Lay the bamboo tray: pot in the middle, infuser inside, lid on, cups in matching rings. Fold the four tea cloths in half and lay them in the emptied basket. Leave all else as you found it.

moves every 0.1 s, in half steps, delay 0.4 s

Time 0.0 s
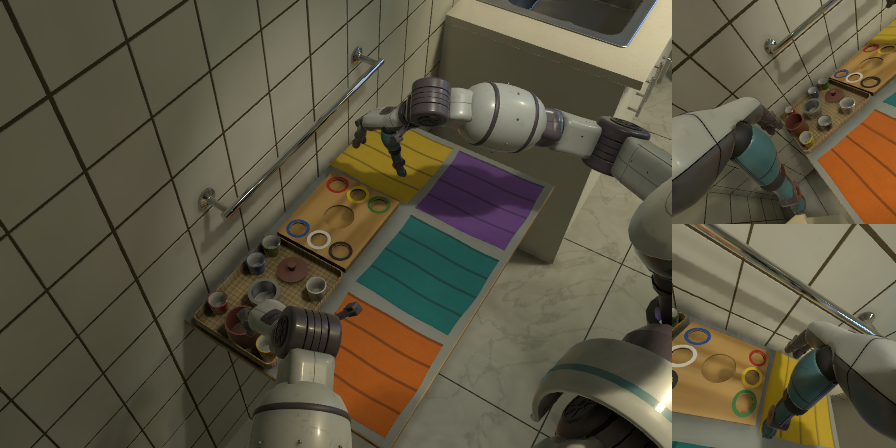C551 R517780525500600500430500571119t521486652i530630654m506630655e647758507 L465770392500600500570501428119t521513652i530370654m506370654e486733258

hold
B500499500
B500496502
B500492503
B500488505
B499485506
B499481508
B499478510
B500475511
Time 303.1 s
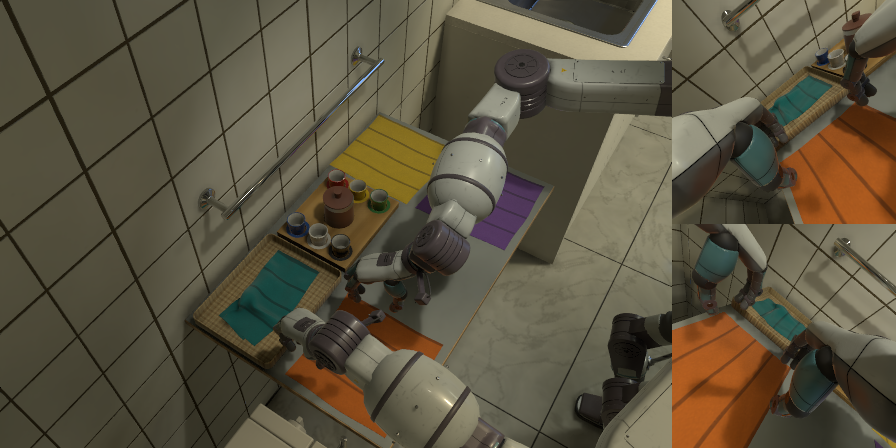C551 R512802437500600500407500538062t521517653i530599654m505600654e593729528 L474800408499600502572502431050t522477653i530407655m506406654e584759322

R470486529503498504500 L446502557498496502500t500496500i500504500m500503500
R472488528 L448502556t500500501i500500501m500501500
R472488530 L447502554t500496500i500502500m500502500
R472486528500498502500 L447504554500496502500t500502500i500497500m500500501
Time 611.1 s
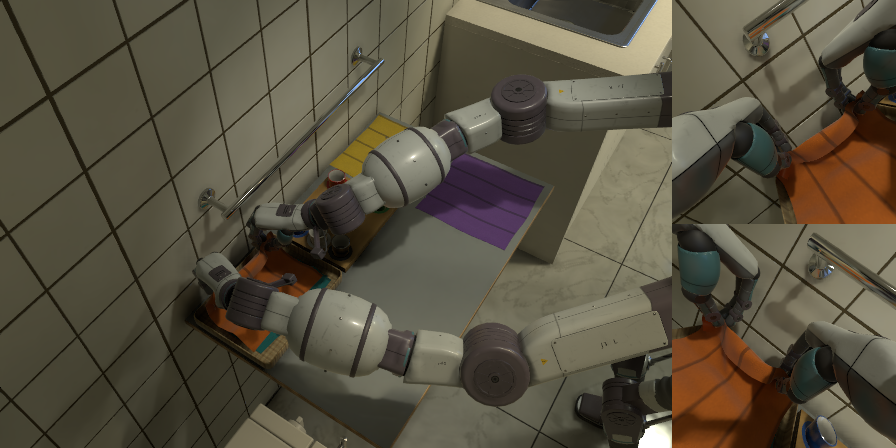C551 R449801474469595511411468532000t522548652i530567654m506568653e590735514 L425796442477594524565533431000t522450652i529431654m506432653e560761378

hold
hold
hold
hold
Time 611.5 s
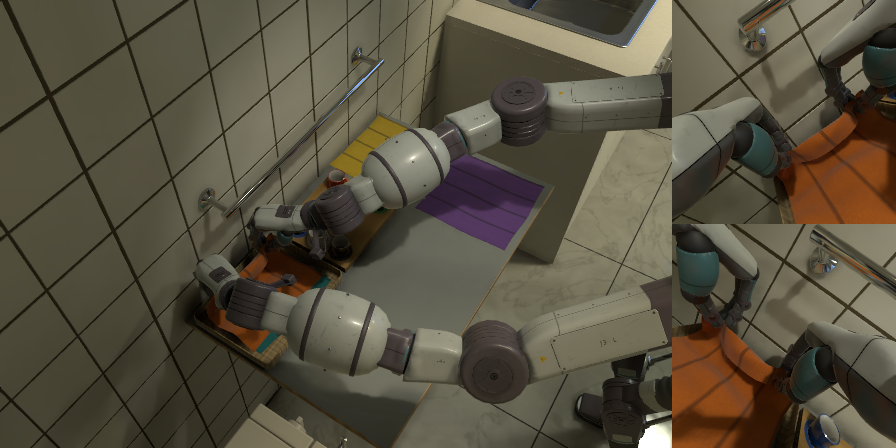C551 R449802474470595510411469532000t522548652i530567654m506568653e591736513 L426797442478595522565531431000t522450652i529431654m506432653e560760379

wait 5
R504500497499500496500 L504500497500500498500
R507500493499500492500 L507500495495502497500
R513500490496500488500 L511500492493502493500
R516500487496498486500 L515500490490502489500e493482491
R518502487496498484500 L518502487488502488500
R518502485495498482500 L518502487486504488500
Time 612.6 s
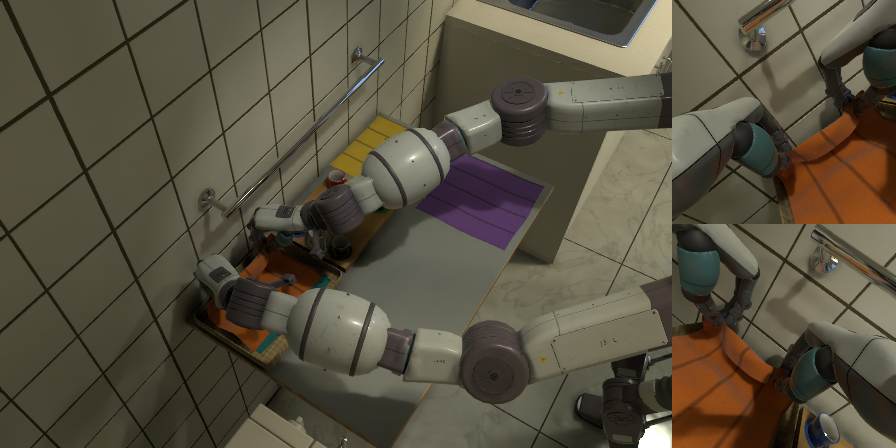C551 R450802474472595510410470532000t522548652i530567654m506568653e590736513 L426798441479595522565530431000t522450652i529431654m506432653e560760379

R518502485493498483500 L518504487486504488500
R516504487493498483500 L518506487486502488500
R517506489493498483500 L518506487486502488500
R516506487493496481500 L519506489486502488500
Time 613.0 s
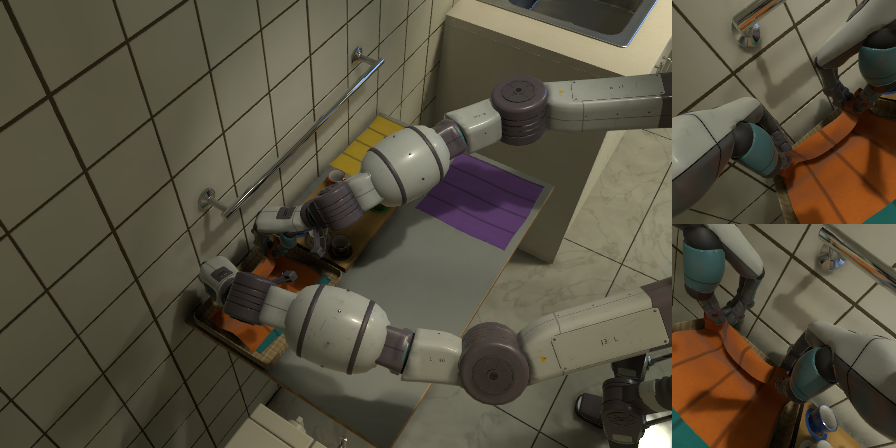C551 R454803471482598507407481532000t522548652i530567654m506568653e590735512 L430798439487598515566520428000t522450652i529431654m506432653e559758377

R516506487495496481500 L518508487486502488500
R517508489495498482500 L518510487486502486500
R515508490493498483500 L519510489486502486500
R513508490493496483500 L517510489486502488500
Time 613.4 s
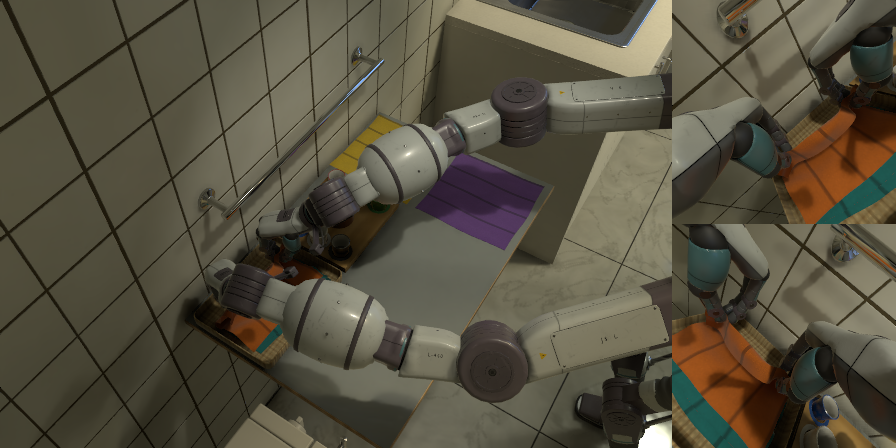C551 R458804468494600502405494531000t522548652i530567654m506568653e590734510 L434800436495600505566506425000t522450652i529431654m506432653e558755377

R513510490496496484500 L515512490486502490500
R513510490496498486500 L515510490488502490500
R511510492498498488500 L513508492491502491500
R509508493499498490500 L509508493493502493500
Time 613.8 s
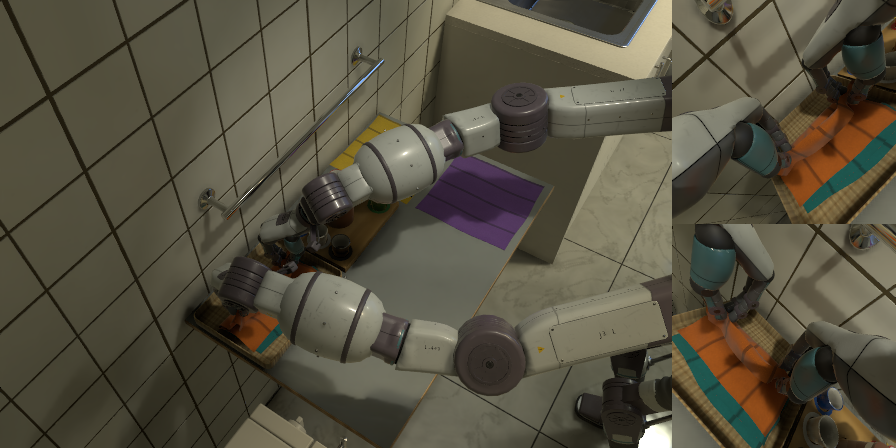C551 R462805465508600498404508528000t522548652i530567654m506568653e589734506 L439802433505600495565493424000t522450652i529431654m506432653e557752378

R507506495499498492500 L505506495493500497500
L504504497495500497500
R502500500500500498500
R500500502
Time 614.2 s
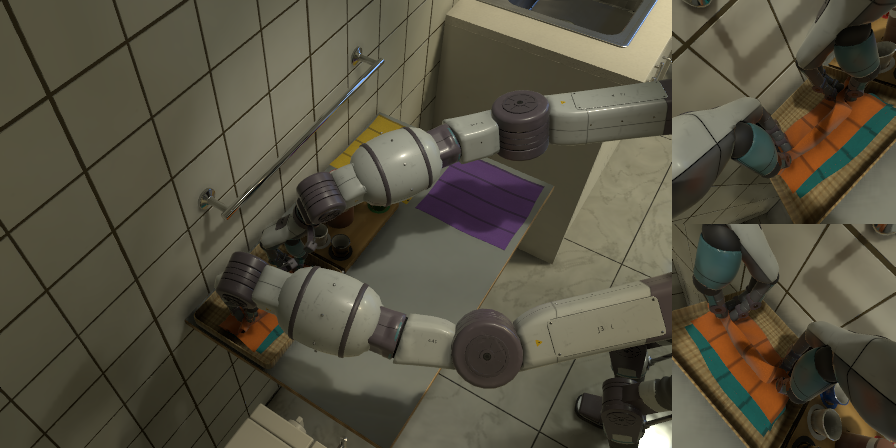C551 R465807463518598496405518526000t522548652i530567654m506568653e588733500 L442804431511598487563482424000t522450652i529431654m506432653e556750380

hold
hold
R500502500 L500502500
R500504500 L500504500
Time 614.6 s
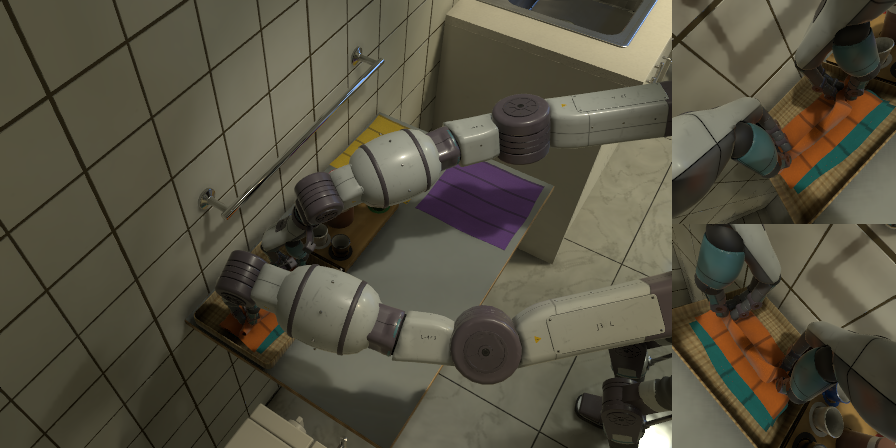C551 R466808462521598495406521525000t522548652i530567654m506568653e588733497 L443805430514598484562479425000t522450652i529431654m506432653e555749382

R500508502 L500508500
R500510502 L500510500
R500512502 L502512500
R500512502 L500512500500500502500
R498510502498500502500 L498512502
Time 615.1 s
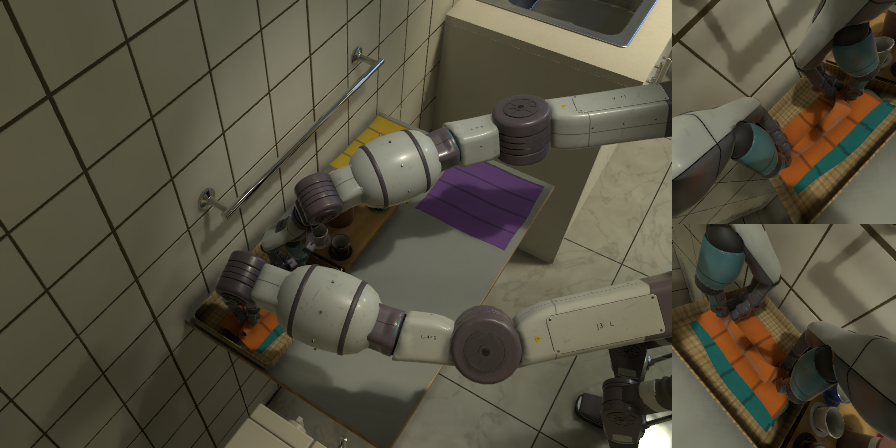C551 R466808462520598495406521525000t522548652i530567654m506568653e588733496 L443805430514598484562479425000t522450652i529431654m506432653e555749382

R494508503 L496510503
R493506507500500502500 L493508505500498502500
R493504505502502502500 L491506505502498502500
R491504505503502504500 L492506503503498504500
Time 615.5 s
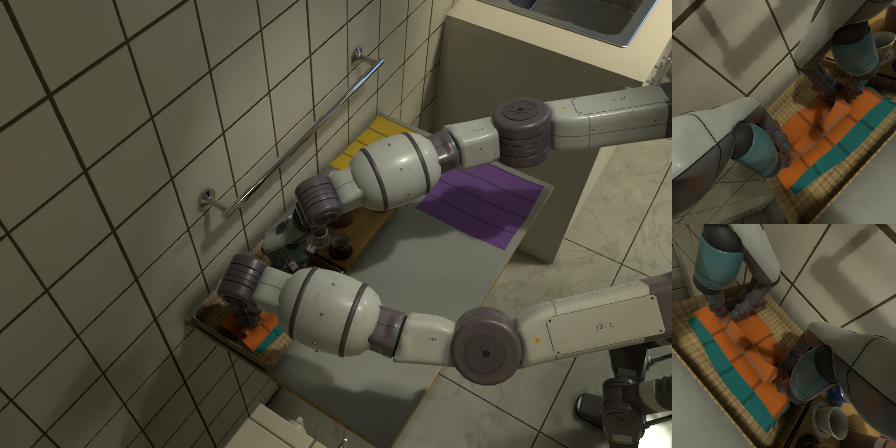C551 R466811463520598495406521525000t522548652i530567654m506568653e588734495 L443808430513598484562480425000t522450652i529431654m506432653e556750382

R491502505501502506500 L492504503503498504500
R491502507501502506500 L492504503505498503500
R491500507501502506500 L491502505505500503500
R493500505501502504500 L493502505503500504500
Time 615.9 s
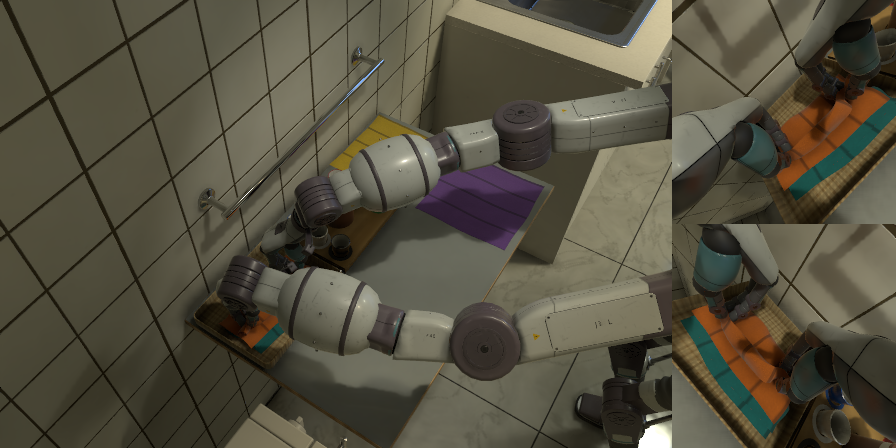C551 R464812464519598495405520526000t522548652i530567654m506568653e588735494 L441810432512598486563481425000t522450652i529431654m506432653e555750384

R495502505503502504500 L494502503
L496502501502498502500
R498500500
hold
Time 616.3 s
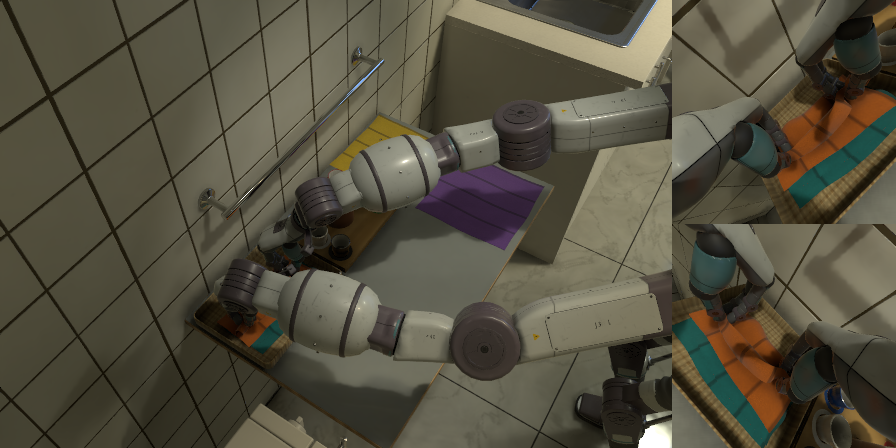C551 R462813465515599495405515528000t522548652i530567654m506568653e588735494 L440810432510599488564485425000t522450652i529431654m506432653e556751384

L500500502
hold
hold
R500500500500502502500
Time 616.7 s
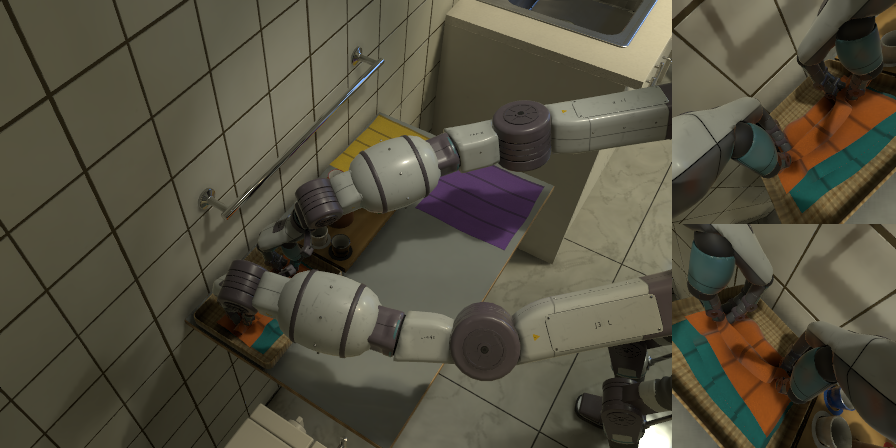C551 R461813466514599496405514528000t522548652i530567654m506568653e588736494 L439810433509599490565486426000t522450652i529431654m506432653e556751384

R500502500501502504500 L500504498503500504500
R502504500501502508500 L502506498507500505500
R502506500503504510500 L501510496509498507500
R502508502504504512500 L501510496509498507500
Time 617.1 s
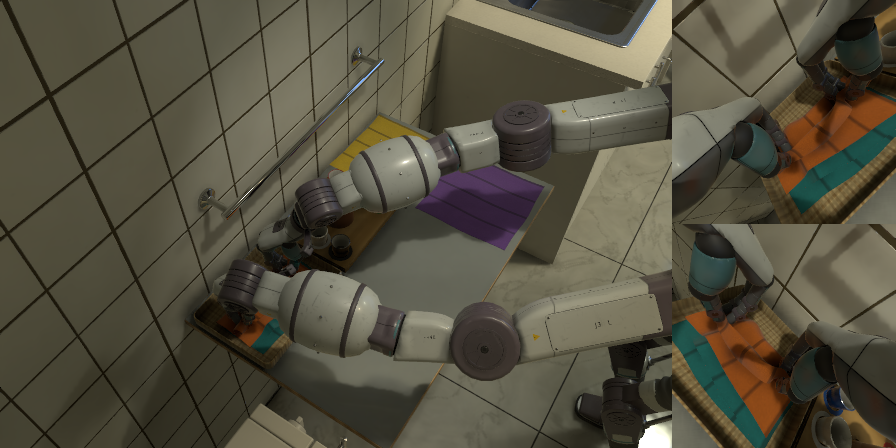C551 R461813466513599496405514529000t522548652i530567654m506568653e588735494 L439810433509599490565486426000t522450652i529431654m506432653e556751384

R502508500504504512500 L502510498509500507500
R502506500501504510500 L502508498507500507500
R502504500t500506499i500496498m500499500 L502504498t501495499i500505498m500501500
R504504499500500502500t500500501i500501500m500502501 L502504498502500502500t500501501i500501500m500498501
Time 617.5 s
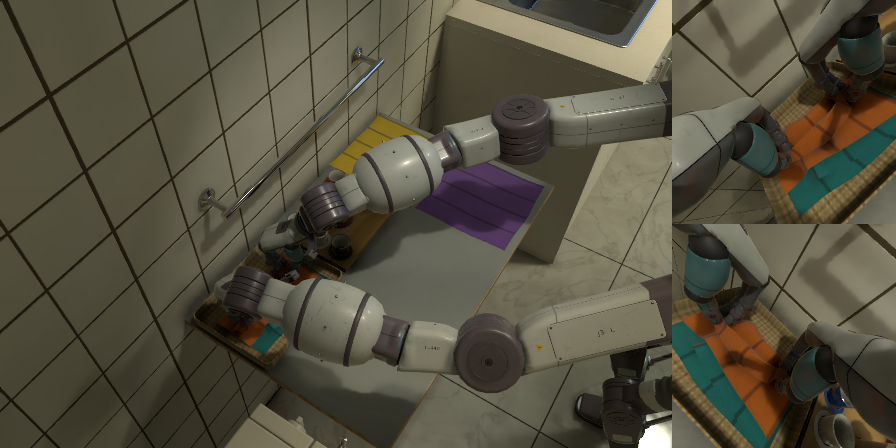C551 R461813466507600498405507531000t522548652i530567654m506568653e589737500 L439812433505600494566492426000t522450652i529431654m506432653e558755380

R504504497t499494501i500507500m499506501 L502500498t500508501i500495500m500493501
R506504499t499495501i500504500m499504500 L503502495502500500500t500506501i500497500m500496501
R506500497t499492501i500508500m500506500 L505502495t500509501i500494500m500494501
R506498497t500497500i500502500m500502500 L505502495502500502500t500503500i500498500m500499500
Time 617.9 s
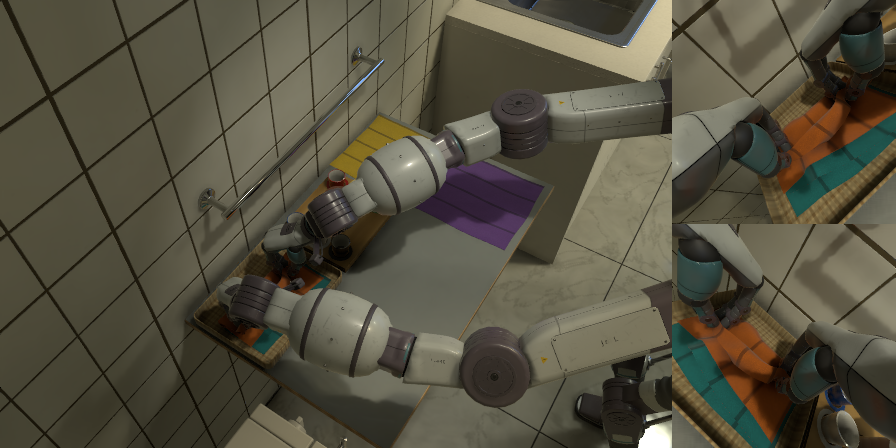C551 R462814466501600499406501533000t522548652i530568654m506569654e590738506 L439813433501600498567498425000t522450652i530431654m506432653e560759376

R506500499t500495500i500504500m500504500 L505500495t500505500i500495500m500495500
R508502499t500498500i500501500m500501500 L505500493t500501500i500499500m500498500
R506502497t500495500i500505500m500505500 L503500495t500504500i500496500m500494500
R504500497500500502500t500495500i500506500m500506500 L503502495t500506500i500494500m500493500
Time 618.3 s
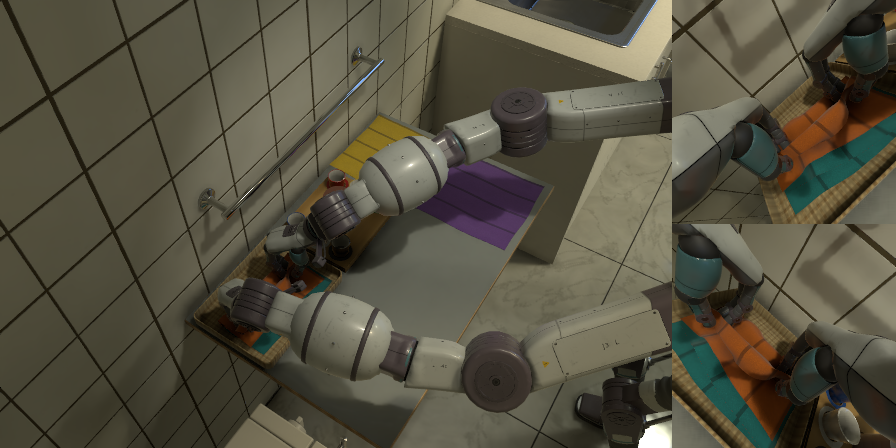C551 R463815465501600499406501533012t521542653i530575654m506575654e590738507 L440813432501600499567499425011t522458653i530426654m506426655e561760374

R504500497 Lm500493500
R502500500500500500500 Lm500497500
hold
hold
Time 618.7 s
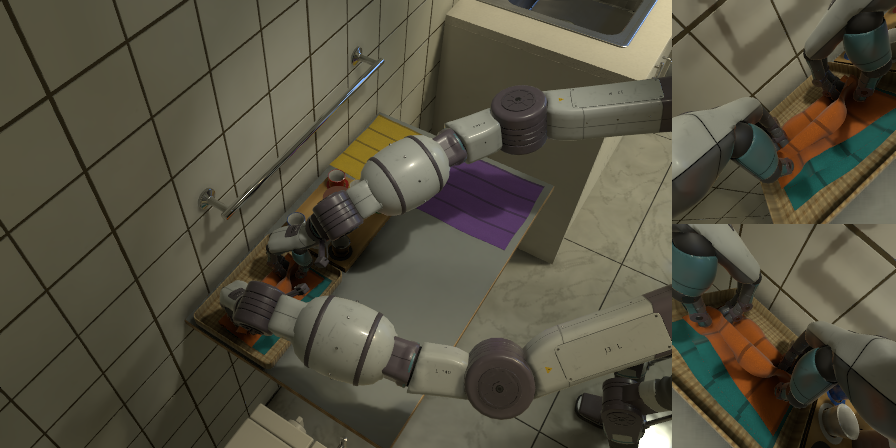C551 R464815465501600499406501533020t521538653i530578654m506578654e590738509 L441813431500600500567500425019t522461653i530423654m506421654e562762372

Lm500501500
hold
hold
hold
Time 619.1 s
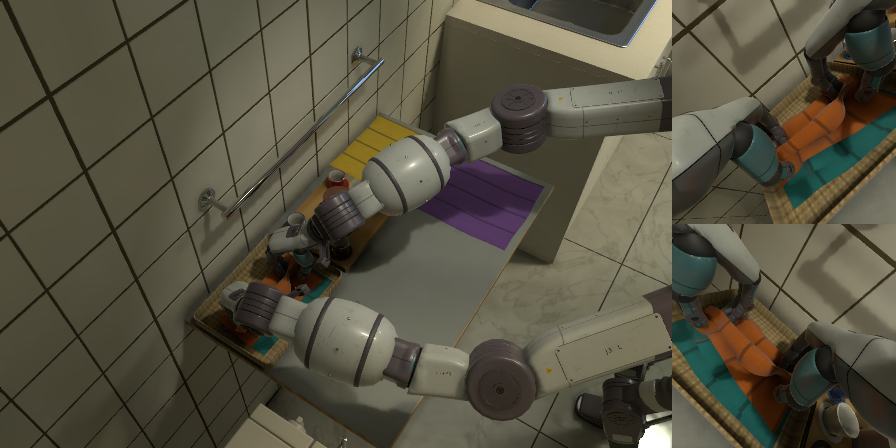C551 R464815465500600499406500533027t521534653i530582654m506582654e591738510 L441813430500600500567500425028t521466653i530418654m506417654e562762372

hold
hold
hold
hold
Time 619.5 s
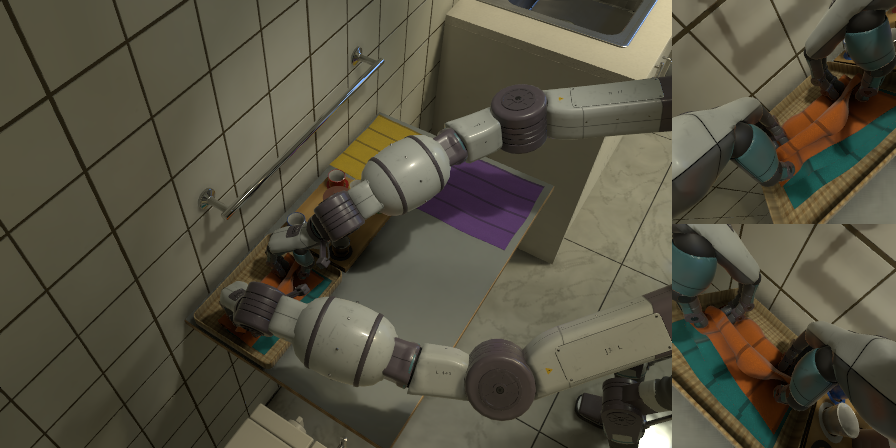C551 R464815465500600499406500533027t521534653i530582654m506582654e590738510 L441813430500600500567500425028t521466653i530418654m506417654e562762372

L500494500
L500488500
L498482500
L498482500t500499500i500501500m500501500
L498484502t500498500m499500500
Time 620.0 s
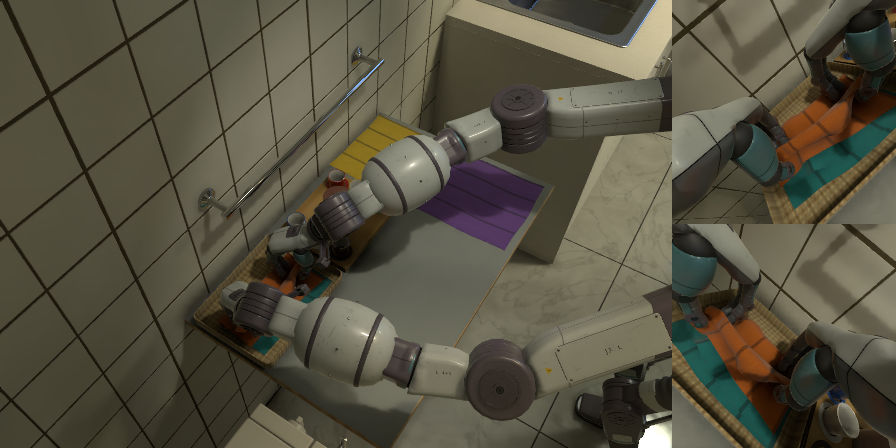C551 R464815465500600499406500533027t521534653i530582654m506582654e590738510 L441813430500600500567500425028t521466653i530418654m506418654e562762372

L497488505502498502500t500494499i500503500m500501500
L493492507t500498500i500502500m500502500
L489496508i500501500m500501500
L487496510500498500500t500497499i500502499m500502499
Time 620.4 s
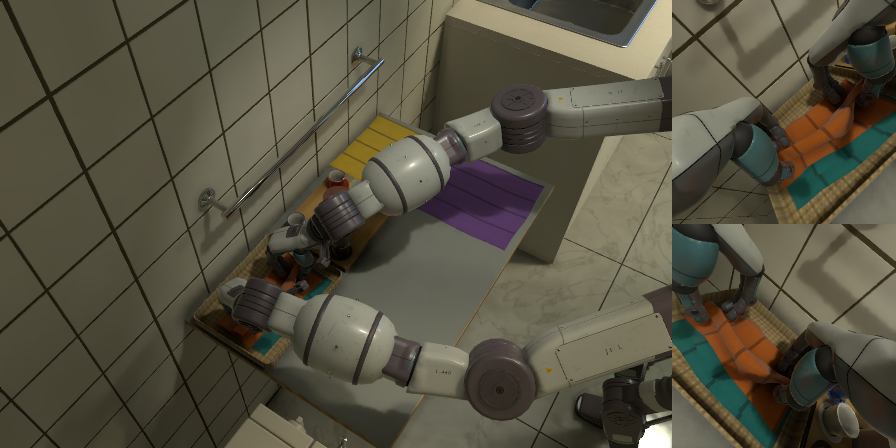C551 R464815465500600499406500533027t521534653i530582654m506582654e590738510 L441810430500600500567500425027t521466653i530418654m506418654e562761371

L487498508t500499500i500502500m500502500
L489500506500498502500i501500500m500500501
L493502505t500497499i500502499m500501500
L497506505t500501500i500500501m500501500
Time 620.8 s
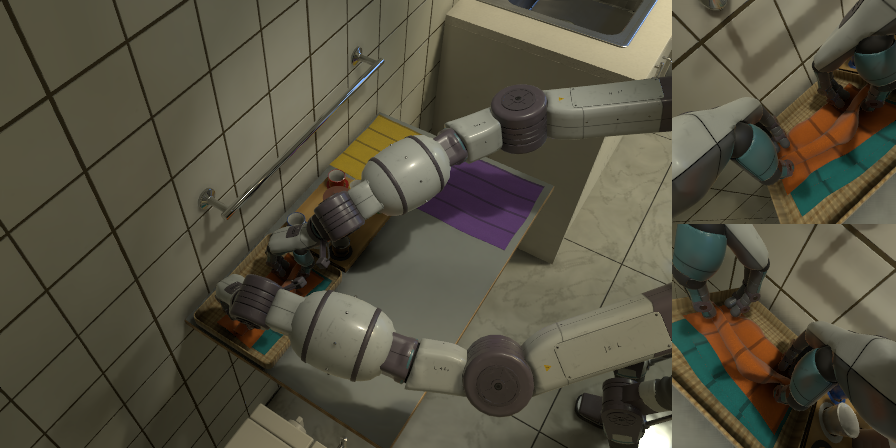C551 R464815465500600499406500533027t521534653i530582654m506582654e591738510 L439808432499600501567501426022t521463653i530420654m506419654e561760373

L498512502i500499501m500501500
L500516500t500497500i500501500m500502500
L500516500t500502501i500501500m500501500e501500496
L500514500t500501501i500501500
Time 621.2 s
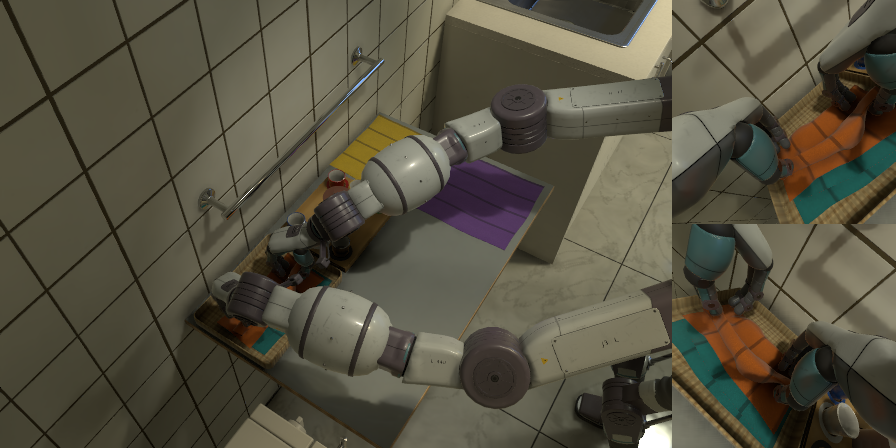C551 R464815465500600499406500533027t521534653i530582654m506582654e590738510 L437808433499600501568502427018t522460652i530423653m506421654e560759376

L500510498t500497499i500504499m500502499
L500508500t499500500i500501500m500500501
Lt500496499i500502499m500501500
Lt500496500i500502500m500501500
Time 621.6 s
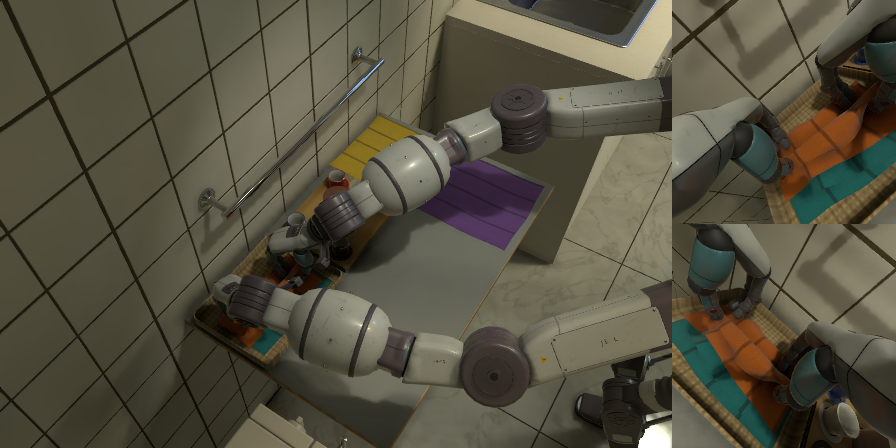C551 R464815465500600499406500533027t521534653i530582654m506582654e590739510 L437811433499600501568502427018t522461653i530423654m506422654e560759376

hold
Lt500498500i500501500
Lm500501500
L500502500t500501500
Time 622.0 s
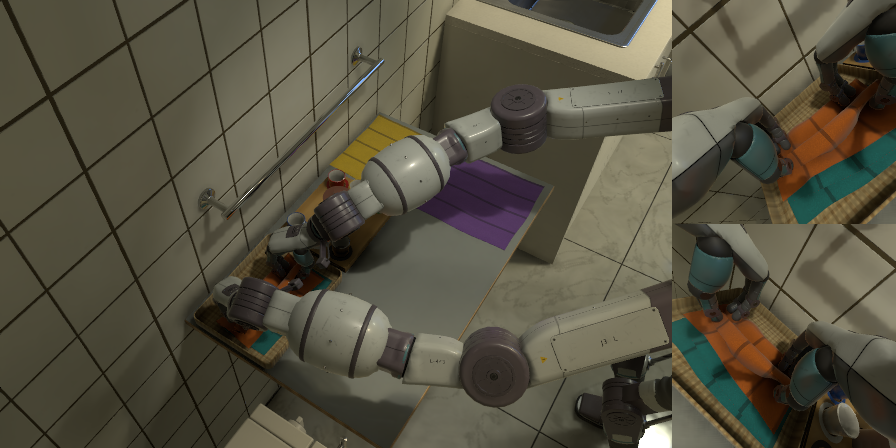C551 R464815465500600499406500533027t521534653i530582654m506582654e590738510 L437813433499600501568502427015t521459652i530425654m506423654e560759376

L500504500t500502500
hold
L500502500t500502501i500499501
L500502500
L500504500
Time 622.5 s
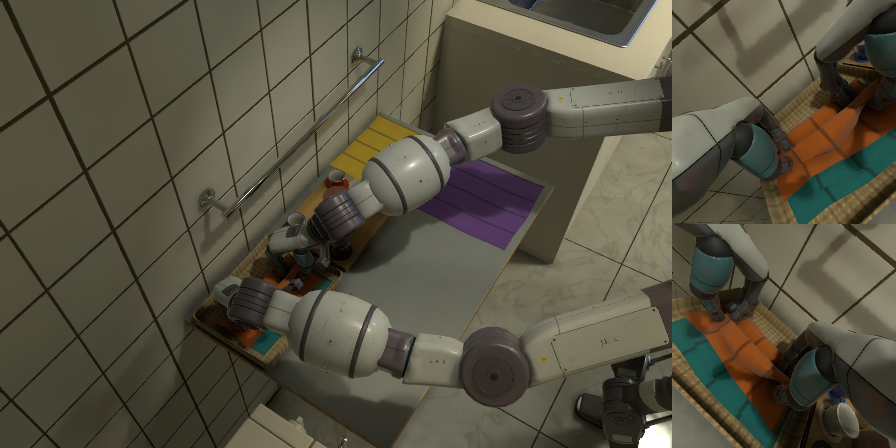C551 R464815465500600499406500533027t521534653i530582654m506582654e590738510 L437813433499600501568502427010t522456652i530426654m506425654e560759376

hold
hold
Lm500501500
hold
L500502500498500498500t500501500i500499500m500499500
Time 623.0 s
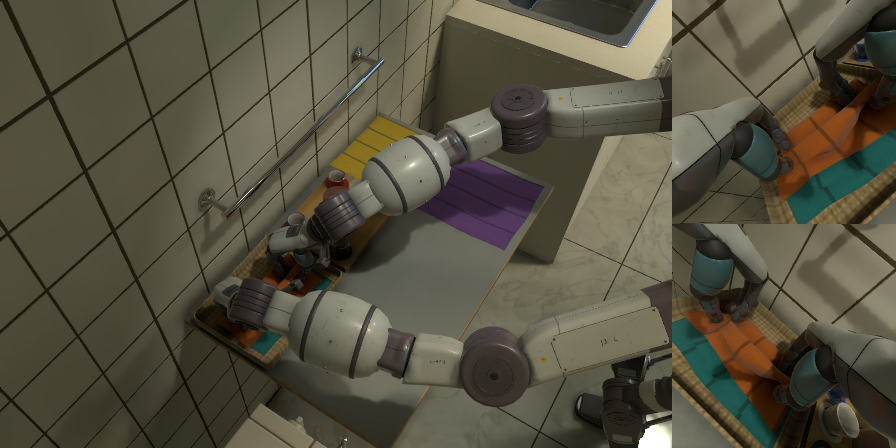C551 R464815465500600499406500533027t521534653i530582654m506582654e590738510 L437813433499600501568502427013t522458653i530426655m506425654e560759376

L500502500497500496500t500502500
L498502500497500496500i500498500
Lt500502500i500499500
L500502500498500498500t500503501i500499500m500499501
L502504498t500504500i500498500m500497501
L502502498i500499500
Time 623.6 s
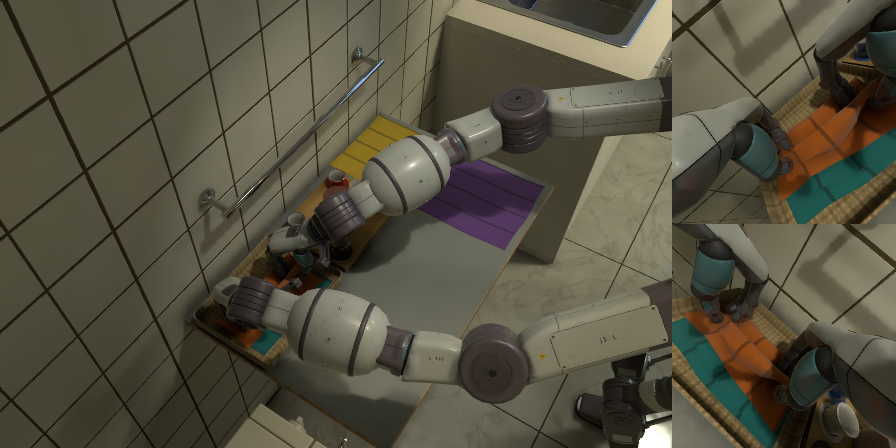C551 R464815465500600499406500533027t521534653i530582654m506582654e590739510 L437813433500600500568500427013t522459653i530425655m506424654e559758377

L504502497t500506500i500496500m500494500
L504504497t500504501i500499500m500496501
L503504495t500507501i500496500m500493501
L504502497502500502500t500505501i500498500m500496501
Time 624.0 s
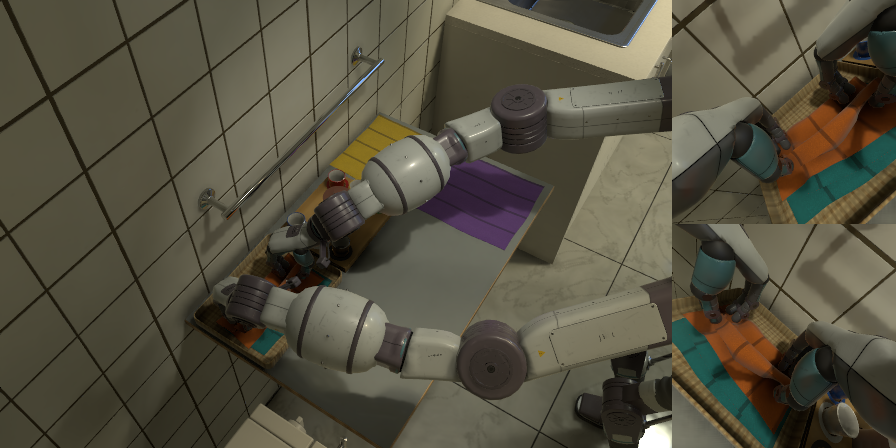C551 R464815465500600499406500533027t521534653i530582654m506582654e590738510 L437814433501600499568498427017t521461653i530423655m506423654e559757379

L504504497t500508500i500495500m500493500
L504504497t500504500i500499500m500497500
L504502497t500507500i500496500m500494500
L504502497t500504500i500498500
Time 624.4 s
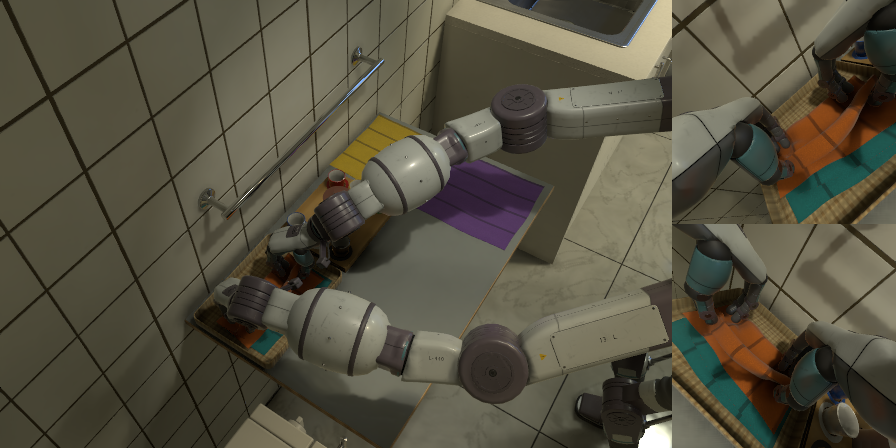C551 R464815465500600499406500533027t521534653i530582654m506582654e590738510 L438814433501600499568498427026t521466653i530420655m506418655e559758377

L504502497t500507500i500495500m500493500
L504502497t500505500i500497500m500496500
L504504497t501506500i500495500m500494500
L504502497
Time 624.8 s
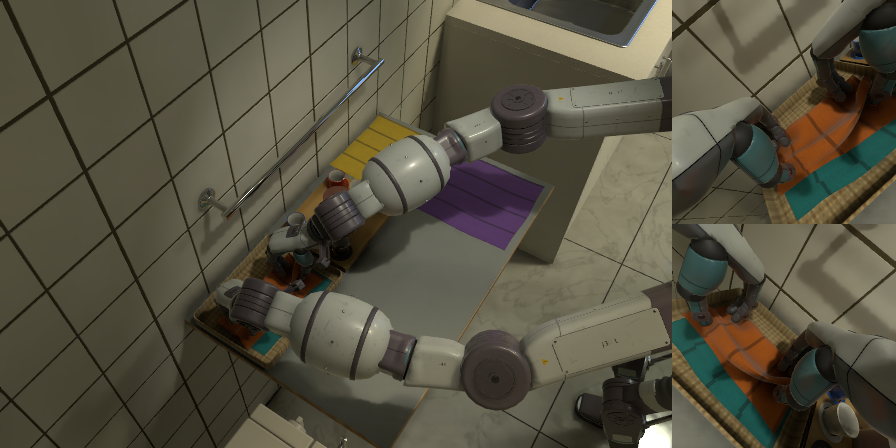C551 R464815465500600499406500533027t521534653i530582654m506582654e590739510 L439814432500600499568499427035t521471653i530416655m506414654e560760375

L502502498i500497500m500497501
Lt500499500i500501500
L500504500t500493500i500504500m500502500
Lt500487499i500507499m500504499
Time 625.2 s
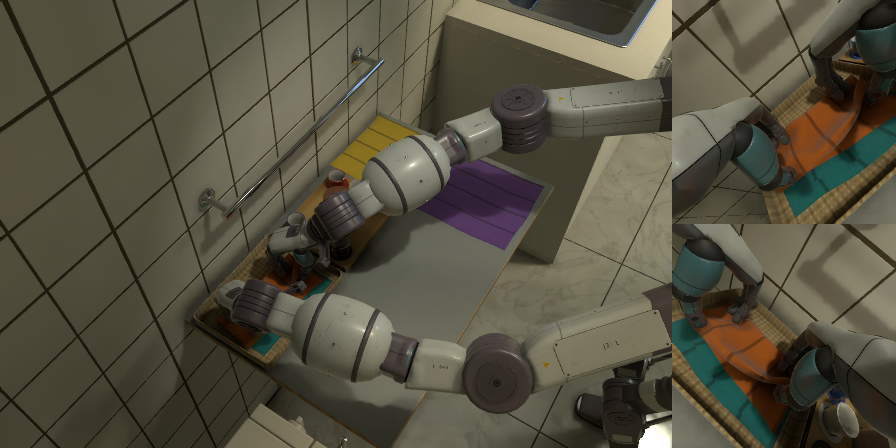C551 R464815465500600499406500533027t521534653i530582654m506582654e590739510 L439814431500600499568499427045t521475653i530412654m506408654e561760374

L500502500t501486498i500508499m500505499
Lm500504499
Lt500497500m500503500
Lt499501500i500500501
Lt499503501
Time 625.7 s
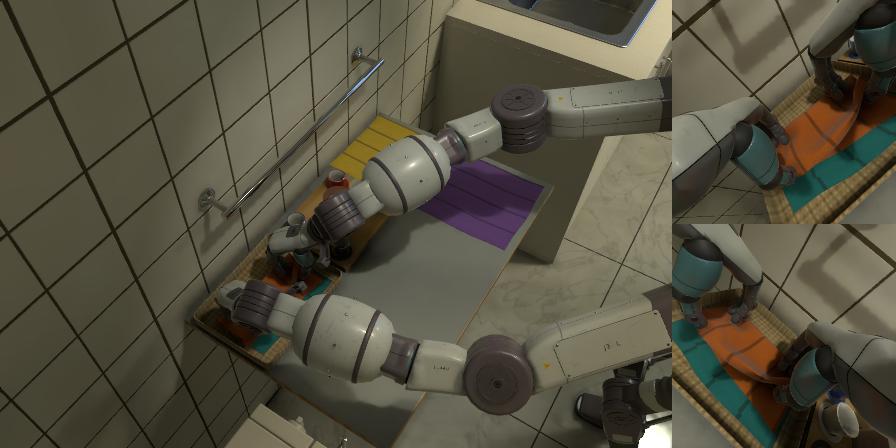C551 R464815465500600499406500533027t521534653i530582654m506582654e590738510 L440814431500600500568500427040t522471653i530414654m506408654e561761373

Lm500501500
R498498500 L500502498t500504501i500497500
R496494503 L502502498t500504501i500496500m500501501
R495490505502498500500 L504502497t500509501i500491500m500498501
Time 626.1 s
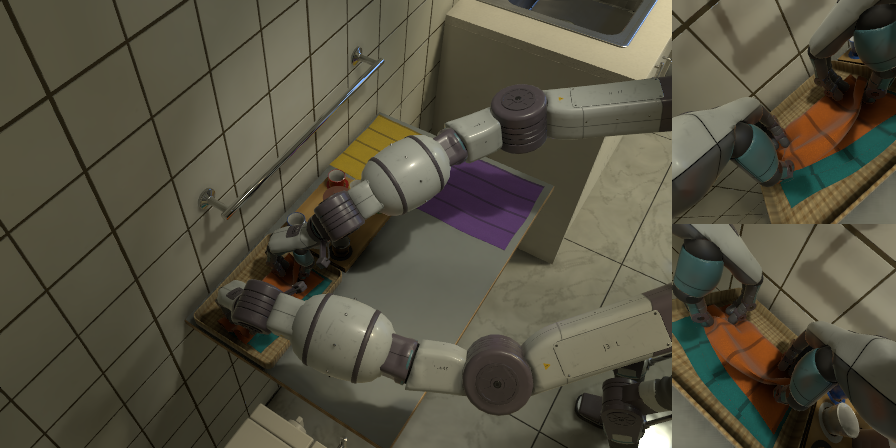C551 R464815465500600499406500533027t521534653i530582654m506582654e590739510 L440814431500600500568499427028t522463652i530419654m506412654e561761373

R493488505t500501500m500499500 L504502497t500505501i500495501m500501501
R493492505t501502500m500500501 L504504497t500508500i500493500m500497500
R493496505t501507499i500497500m500499500 L504504497t500504500i500497500m500499500
R491498507t501511498i499493499m500497499 Lt500508500i500493500m500496500
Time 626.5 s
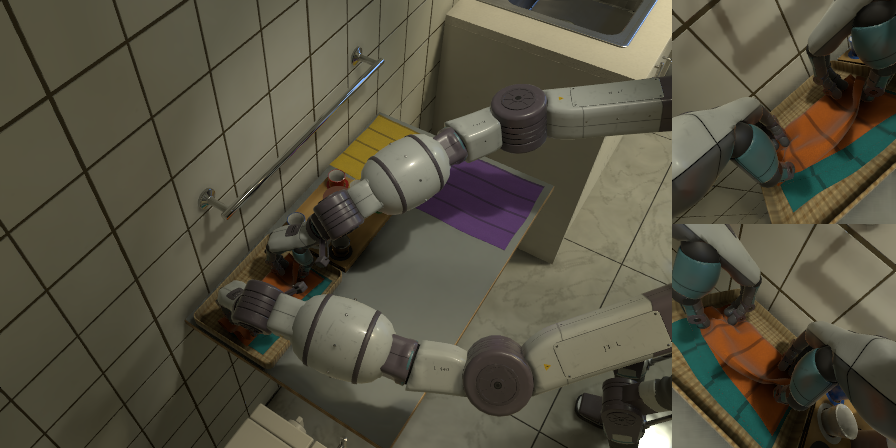C551 R464814465500600499406500533027t521534653i530582654m506582654e590738510 L440814431500600500568500427032t522467653i530417654m506412654e561761373

R489498508t501509498i499494499 L502502498t500505500i500496500m500498500
R489498506t500498501i500500501m500497500 L504502497t500508500i500493500m500495500
R489498506t499493502m500500501 L504504497i500496500
R491496507t500498501i500499500 L504504497t500508500i500493500m500493499
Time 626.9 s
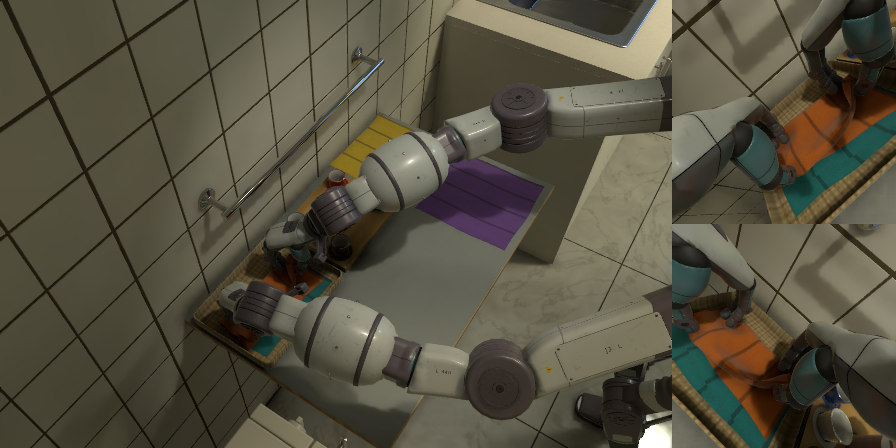C551 R463812466500600500405500532023t522538653i530581654m506582654e590737509 L441814430500600500568500427043t522473653i530410654m506410655e562762372

R493498507t501508498i500493498m500498499 L504502497t500507500
R493500505t501513497i500491498m500496499 Li500499500m501495500
R494502503t499498501i500501501m500498500 Lt500498500
R496504503t499497501i500502501 Lt500491500i500504500m500502501
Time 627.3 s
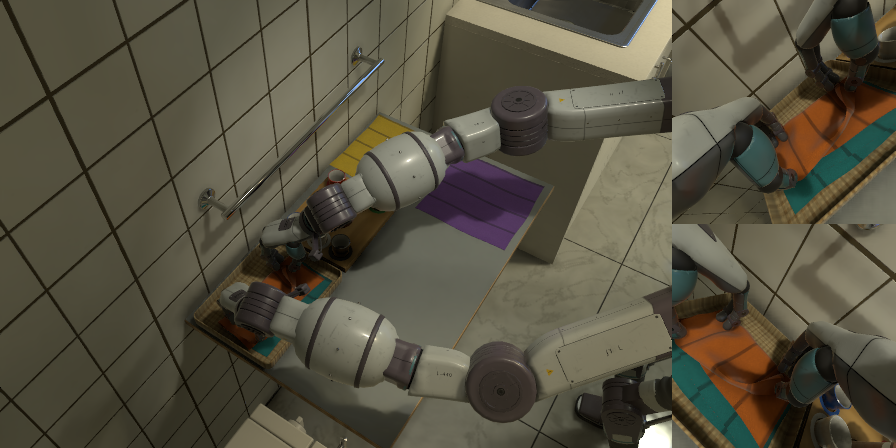C551 R460812468500600500405500532020t521539653i530579655m506579654e590737507 L441814430500600500568500427055t521480653i530404654m506406654e562762371

R498504500t499491502i500504501 Lt501486499i500506499m500504500
R498504500 Lt500498500i500502500m500502500
R498504500 Lt500499500i500502500m500501500
Ri500501500 Lt500497500i500504500m500502500
